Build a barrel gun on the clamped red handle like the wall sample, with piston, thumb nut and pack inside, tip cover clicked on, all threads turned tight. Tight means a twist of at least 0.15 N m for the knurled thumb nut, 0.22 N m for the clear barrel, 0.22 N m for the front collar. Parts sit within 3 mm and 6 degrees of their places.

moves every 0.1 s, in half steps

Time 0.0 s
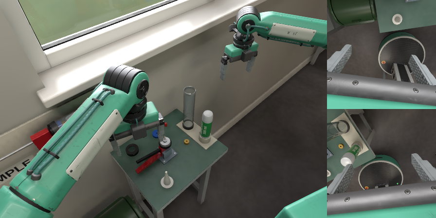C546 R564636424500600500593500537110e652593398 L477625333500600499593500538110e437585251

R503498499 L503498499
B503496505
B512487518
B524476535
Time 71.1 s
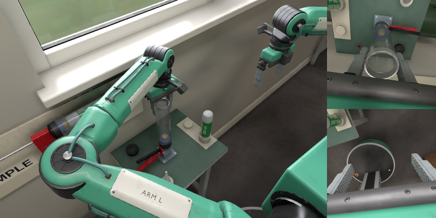C546 R589630408500600499583501556110e678592431 L490643384499600499414499448052e452592299

L504496496501618499500
L503496497501610499500e497516503
L503496497501570499500
L503496497501526499500
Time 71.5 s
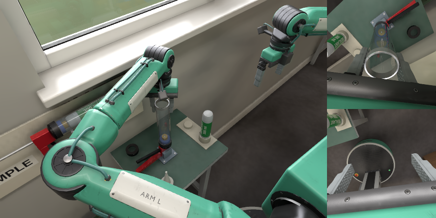C546 R589630408500600499583501556110e678592431 L490643384500600500400500509052e451595300

hold
hold
L503496497501500499514
hold
hold
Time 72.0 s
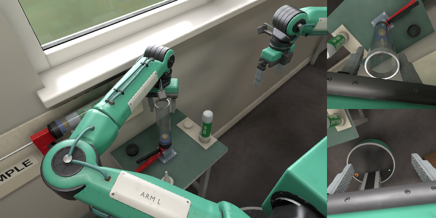C546 R589630408500600499583501556110e678592431 L491643383500600500400500510066e451595300

L500498497
L500498497500474500500
L501498499500428500500
L501498499499396499500e504486501
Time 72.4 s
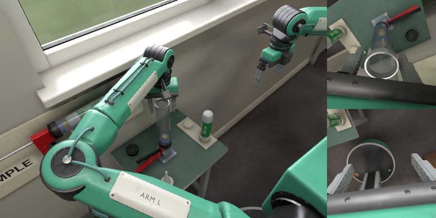C546 R589630408500600499583501556110e677592431 L491643383500600500401500486066e451595300

L501498499499386499500
L501498499500384500500e504482499
L501500499500384500500
L501498499500384500500e506482500
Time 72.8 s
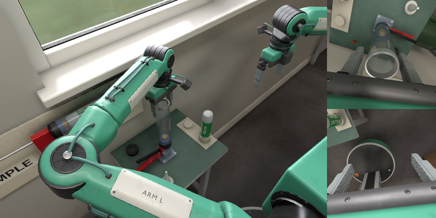C546 R589630408500600499583501556110e677592431 L491643383500600500445500416066e452591299

L500498497500384500500
L500496497500384500500e506480500
L500498497501384499500
L501498499501384499500e507480501
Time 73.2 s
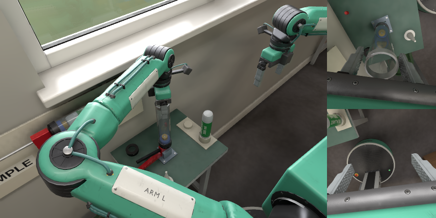C546 R589630408500600499583501556110e677592431 L491643383500600500527500404066e453587298

L501500499499384499500
L500498500499384499500e510478501
L499498499500384500500
L501498499500384500500e510478501
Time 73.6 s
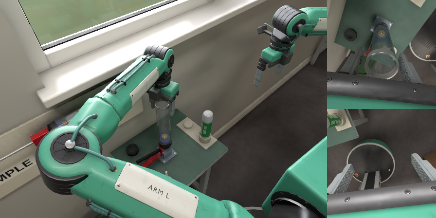C546 R589630408500600499583501556110e677592431 L490643384500600500590500457066e455582298

L503498497500384500500
L501498499501384499500e510476501
L500498497500386497500
L500498497499384499500e513474501
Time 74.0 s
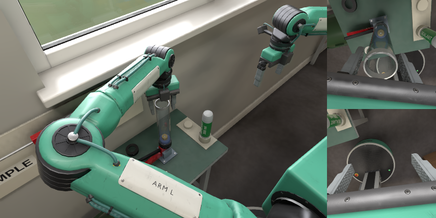C546 R589630408500600499583501556110e677592431 L491643383500600500592500540066e457577297

L501498499500384500500
L501496499500384500500e516472501
L501498499501384499500
L500498497501384499500e517472503
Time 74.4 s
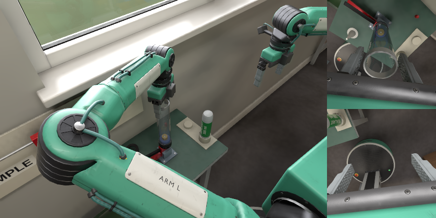C546 R589630408500600499583501556110e677592431 L491643383500600500530500595066e460571297

L500498497500384500500
L501498499500410500500
L501498499500456500500
hold
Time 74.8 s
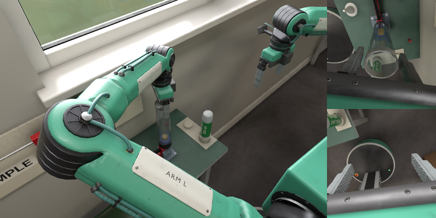C546 R589630408500600499583501556110e677592431 L491643383500600500469500595066e463567297

hold
hold
L500498497500500500479
hold
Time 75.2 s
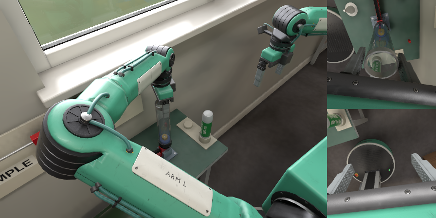C546 R589630408500600499583501556110e677592431 L491643383500600499468501595052e463567297

hold
hold
L501500499501524499500e499504504
L501500499500568500500
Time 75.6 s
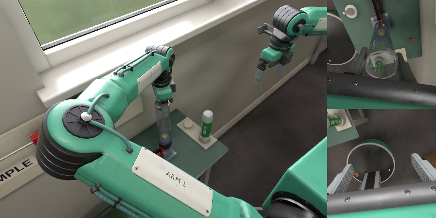C546 R589630408500600499583501556110e677592431 L491643383500600499481501598052e463567297

L500500500501600501490
L500498500501610501500e483532503
L500498500501610501500
L500498500501610501500e487528504
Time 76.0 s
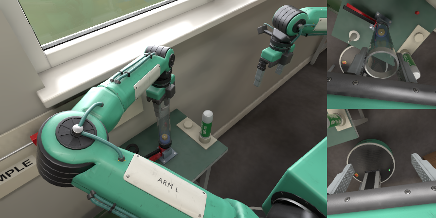C546 R589630408500600499583501556110e677592431 L491643383500600499557501582052e459573297

L500498500501612501500
L501498501501612501500e489524506
L501498501501612501500
L501498501501612501500e492524506
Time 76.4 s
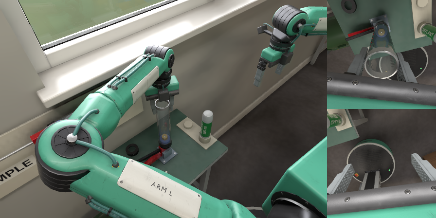C546 R589630408500600499583501556110e677592431 L490643383500600499599500515052e456578298

L501498501501612501500
L501498501503612500500e493522504
L501498501503612500500
L504498501503610500500
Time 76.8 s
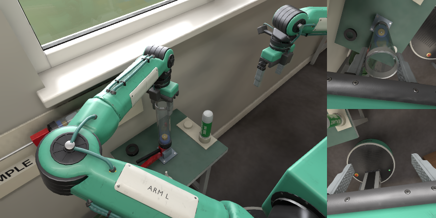C546 R589630408500600499583501556110e677592431 L490643383500600499578499438052e455583298

L504498501503610500500e493520504
L504498501503612500500
L504498501503612500500e493520502
L504498501503612500500
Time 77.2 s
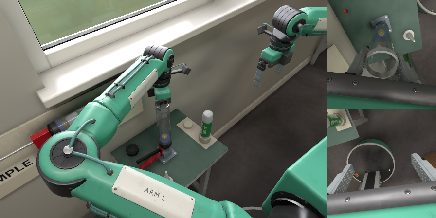C546 R589630408500600499583501556110e677592431 L490643383500600499509499400052e453587299

L504496501503612500500e494520503
L504496499503612500500
L504496499503590500500
L504496499501546499500
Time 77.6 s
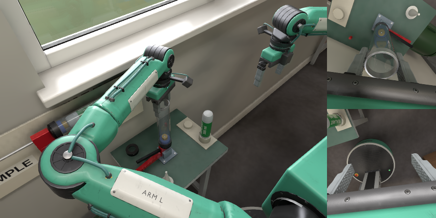C546 R589630408500600499583501556110e678592431 L491643383500600499446499416052e452591299

L503498500501518499500
hold
L500498500503506500500
L500498500503506500514
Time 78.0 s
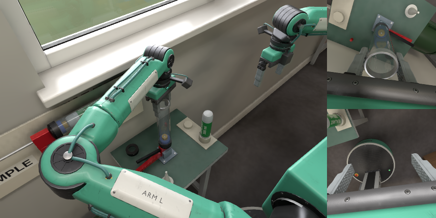C546 R589630408500600499583501556110e677592431 L491643383500600499444499417054e452592299

hold
hold
hold
L501484499e504488501
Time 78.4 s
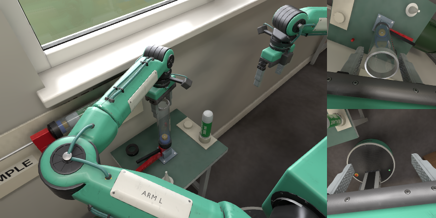C546 R589630408500600499583501556110e678592431 L491643383500600500442500419066e452592299

L500458500
L504448496500496500500
L513460487500490500500
L525486483500482500500
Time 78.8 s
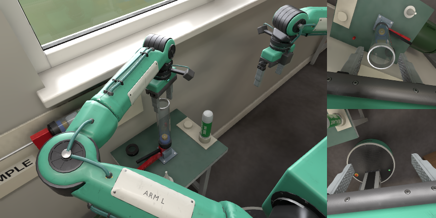C546 R589630408500600499583501556110e677592431 L492634382500600500446500416066e453587298

L539510482500472500500
L554528496500466500500e509494522
L565534516500464500500e518494545
L576538531500464500500e528494563
